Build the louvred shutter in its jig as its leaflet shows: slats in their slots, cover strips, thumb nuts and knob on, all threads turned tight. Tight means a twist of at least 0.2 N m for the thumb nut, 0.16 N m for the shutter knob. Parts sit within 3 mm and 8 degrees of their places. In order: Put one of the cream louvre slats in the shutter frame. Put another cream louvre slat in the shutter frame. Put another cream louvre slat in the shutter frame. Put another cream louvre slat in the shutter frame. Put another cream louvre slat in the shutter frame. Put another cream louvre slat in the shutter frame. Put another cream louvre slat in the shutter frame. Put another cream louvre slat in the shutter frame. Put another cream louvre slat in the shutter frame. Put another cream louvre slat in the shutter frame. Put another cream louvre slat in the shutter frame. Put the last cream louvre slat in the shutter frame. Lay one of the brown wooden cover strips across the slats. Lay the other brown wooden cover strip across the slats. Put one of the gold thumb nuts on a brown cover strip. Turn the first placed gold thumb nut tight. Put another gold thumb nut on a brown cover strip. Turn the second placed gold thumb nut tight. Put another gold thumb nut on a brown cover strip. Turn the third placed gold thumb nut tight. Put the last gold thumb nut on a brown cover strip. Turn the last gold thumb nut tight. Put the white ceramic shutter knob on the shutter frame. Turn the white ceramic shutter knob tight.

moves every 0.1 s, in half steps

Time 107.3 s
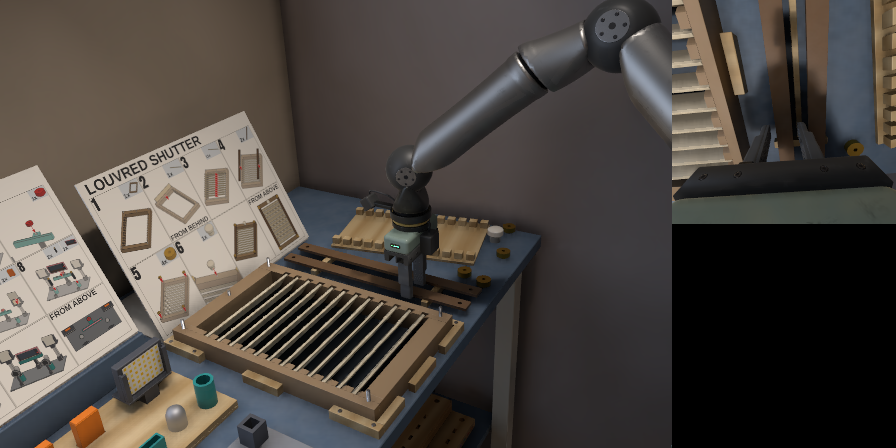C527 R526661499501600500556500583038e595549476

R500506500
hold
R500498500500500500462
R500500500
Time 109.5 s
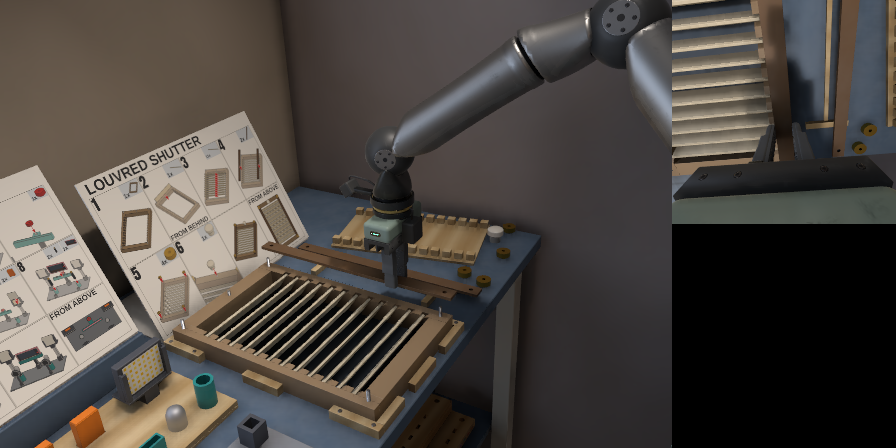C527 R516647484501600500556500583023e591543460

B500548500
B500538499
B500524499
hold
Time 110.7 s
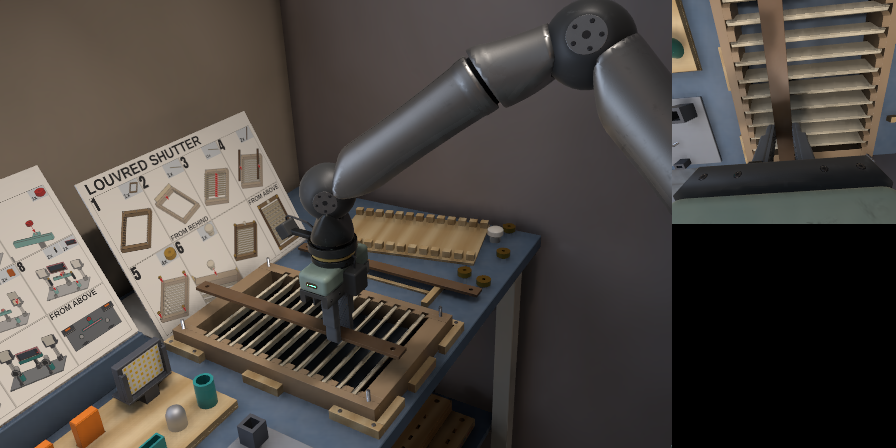C527 R493646449500600501555500584023e571542437

R470506455e476506489
R476508464
R482510473
R490508483
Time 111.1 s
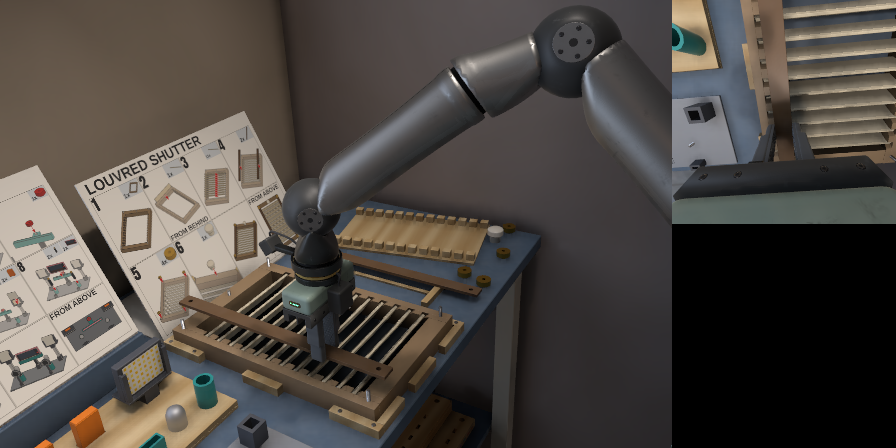C527 R488648442499600501555500584023e567544435

R496502492
hold
R500500500
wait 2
R492500490
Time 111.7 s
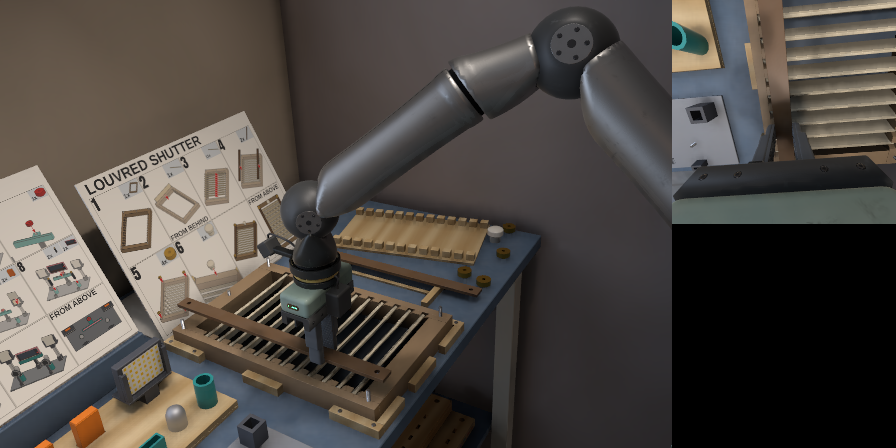C527 R488648441499600501555500584023e566544435

R486502481
R486504478
R490504483
R492506487
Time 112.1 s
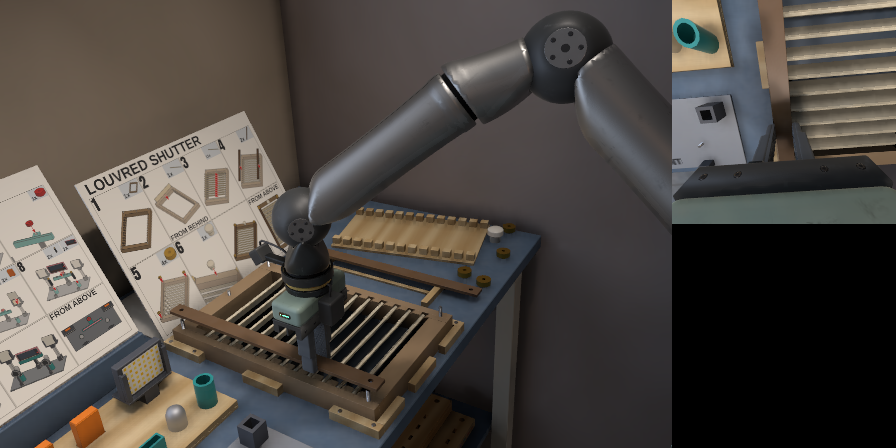C527 R485649437499600501555500584023e564545433

R495506494
R497510498
R498512499
R501512498
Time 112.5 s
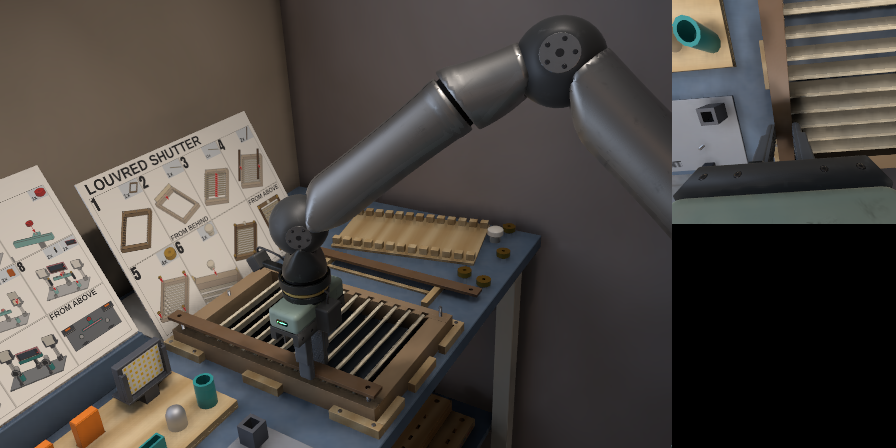C527 R484651436499600501555500584023e562546433

R500508500498500499500
R502504501499502497500
R502504501
R502504501498502499500
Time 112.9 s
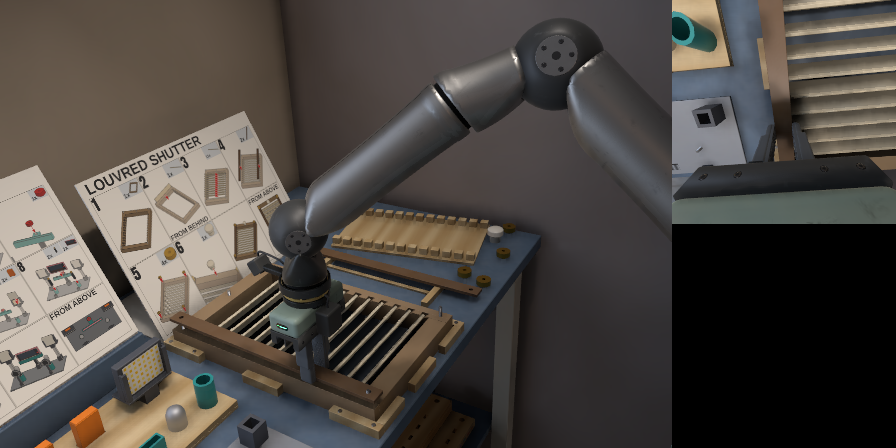C527 R484652436500600501556499583023e561547433

R501504503498502499500
R500506500
R499510497499500497500
R500514500
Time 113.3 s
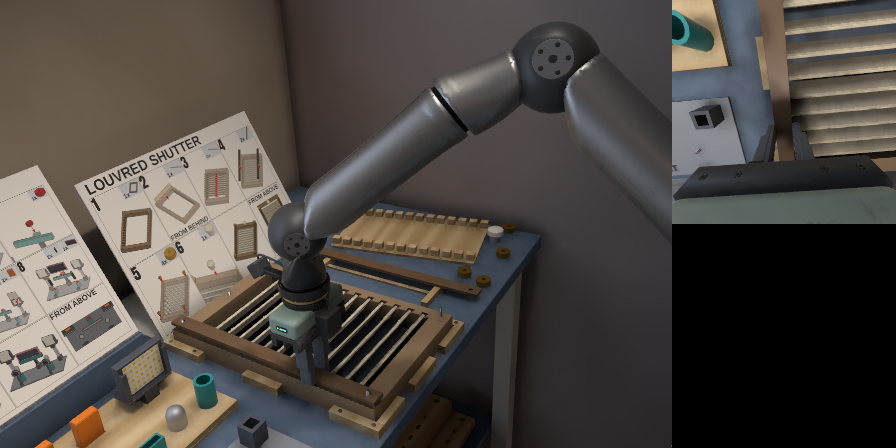C527 R484654436501600500556500583023e561548434

R502512501500500500500
R502506501
hold
hold
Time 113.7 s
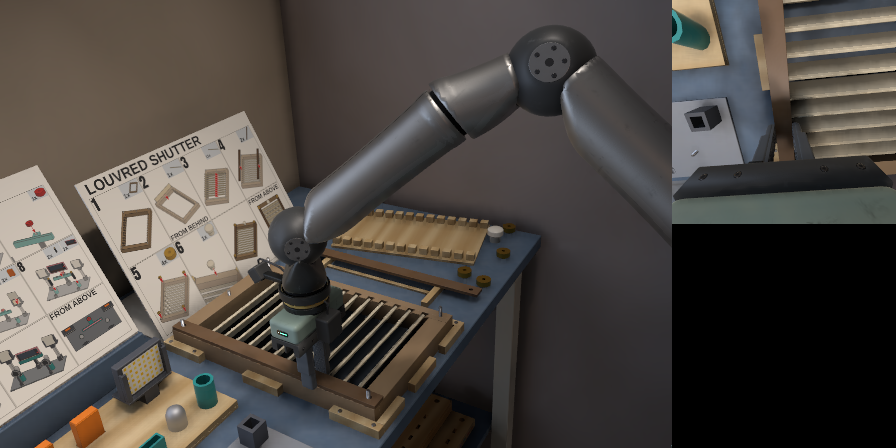C527 R484655436501600499556500583023e560548434

R500502500500500500515
hold
R500500500
R500498500
R500486500
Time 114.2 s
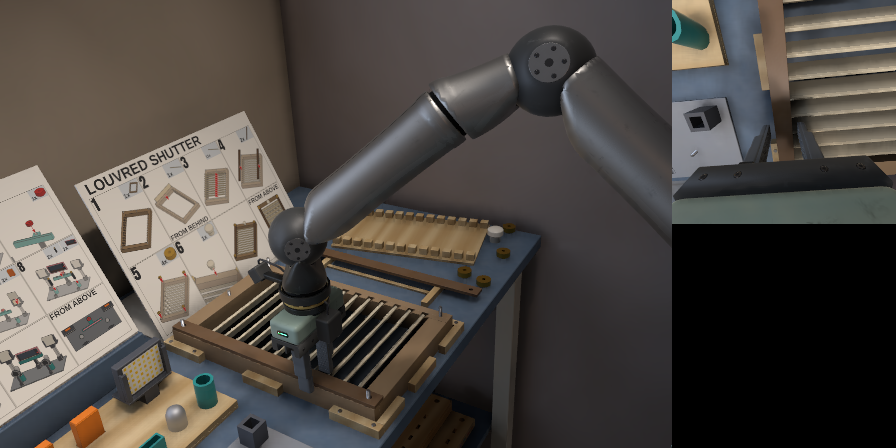C527 R485655436501600499556500583038e560548434

R499464502
R510452517
R528456544e541478514
R544470566e549482524
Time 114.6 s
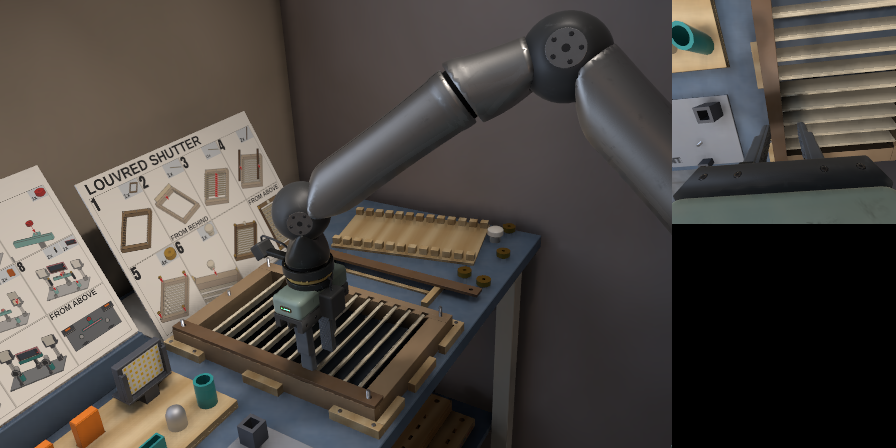C527 R487647441501600500556500583038e566544435

R553486579e548488525
R554498580500500500500e544494528
R556502584e543496529
R556502584e542498526
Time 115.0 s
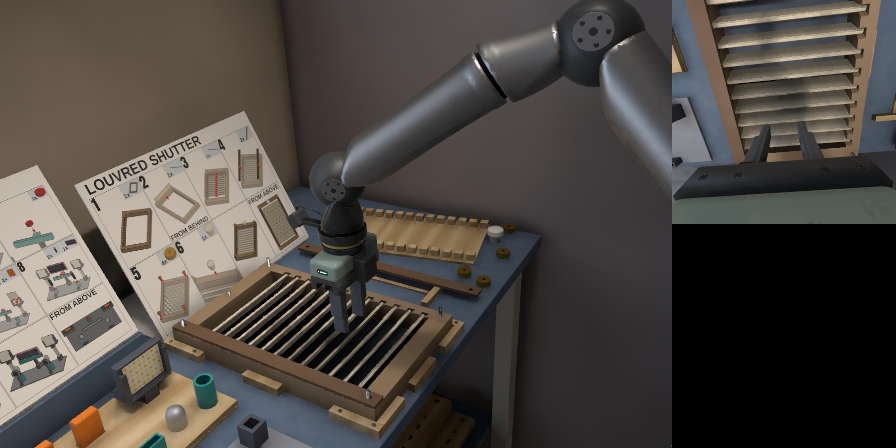C527 R500645459501600499556500583038e576542441

R555500583e541502525
R556500584e540504527
R556502584e540506527
R556502584e538508526
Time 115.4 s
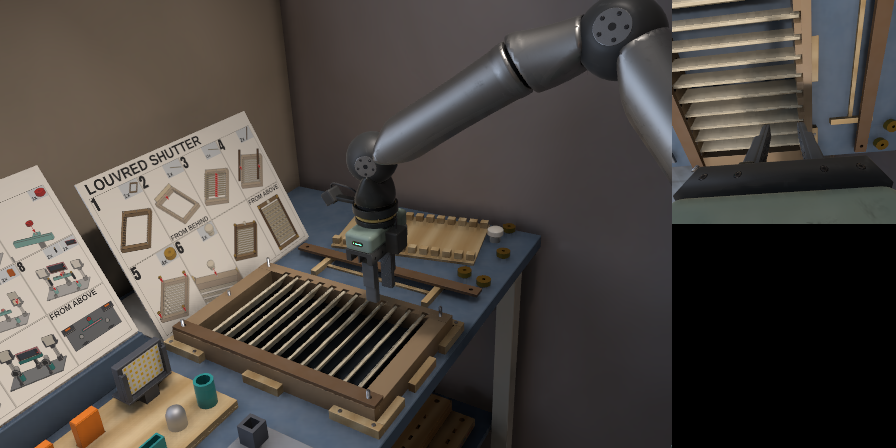C527 R512645477501600499556500583038e585543447

R556502584502500501500e535510526
R556500584e535512526
R556500584
R554508578
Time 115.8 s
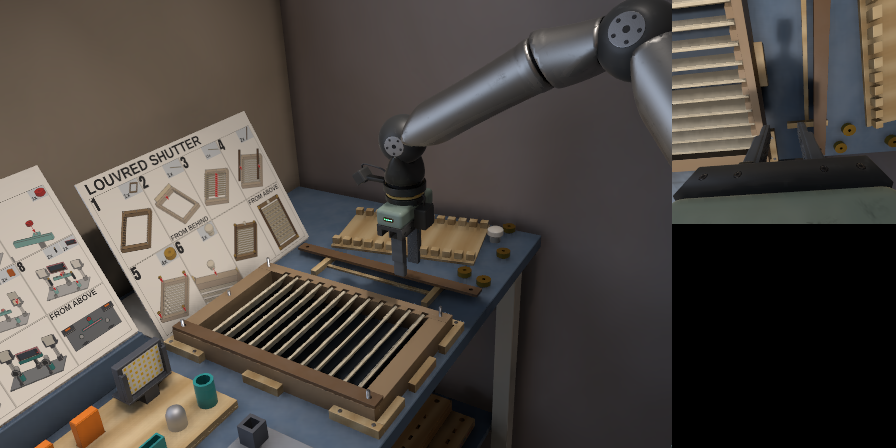C527 R525645496500600500556500583038e593546452

R546520568
R533530551
R521538533
R512532518
